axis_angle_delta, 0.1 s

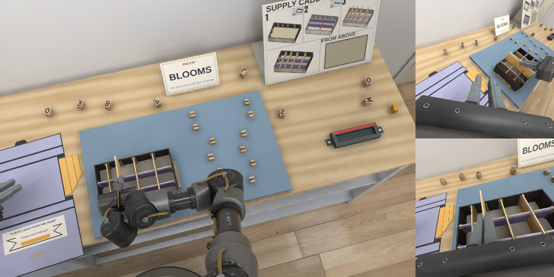R 490 -73 922, 82 -7 -57, -9 -100 1, 2. L 529 188 1037, 47 -67 -57, -82 -57 0, 14. Base. Camera 96 -232 2072, 35 -12 -93, -32 -95 -1

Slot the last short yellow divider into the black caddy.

right position: 0.0 0.0 -0.5; rotation: 0.70 0.43 0.57 0.1; gripper: 0.0
left position: 0.0 0.0 0.0
base: 0.0 0.0 0.0
